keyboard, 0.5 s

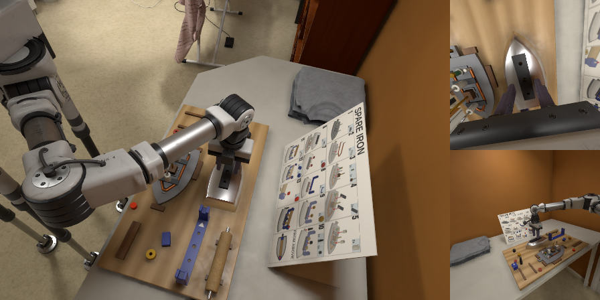R 56 652 423, 0 100 0, 97 0 -23, 40. Base. Camera 752, 6 80 60, 100 -7 0

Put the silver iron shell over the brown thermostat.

> f19
